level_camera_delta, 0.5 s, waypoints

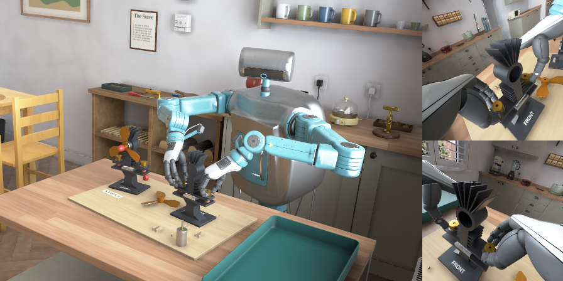R -57 580 1424, 37 91 -20, -49 1 -87, 24, tips 15 27 124, 21 64 124, 4 69 125. L 36 579 1353, -19 94 28, 83 0 56, 20, tips 15 -29 124, 22 -65 126, 5 -62 124. Base. Camera 707, 2 29 96, 100 -7 0

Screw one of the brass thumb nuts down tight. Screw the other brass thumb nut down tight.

R500500500500500500499t500501499i500501500 L500500500500500500508t500503500i500497500m500494501 B500500500
